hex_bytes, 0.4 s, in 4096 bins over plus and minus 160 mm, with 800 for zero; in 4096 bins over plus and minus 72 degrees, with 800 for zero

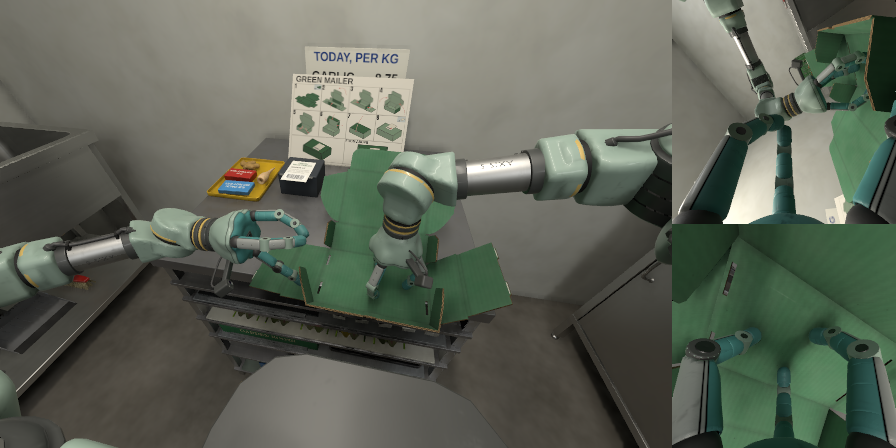R 109 436 314, 0 100 0, -98 0 21, 60, tips 0 -38 147, 34 21 146, -32 18 146. L -60 290 291, 98 -10 -17, 10 99 -2, 73, tips 0 117 122, 7 -4 147, -7 -4 147. Base. Head 11 41. Camera 1303, 0 66 75, 100 0 0

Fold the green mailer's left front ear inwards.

8008008008008008008068008008008047ED80E7F580680D909926AD379A92E7F58088007F2825800800800800800800800800800800800
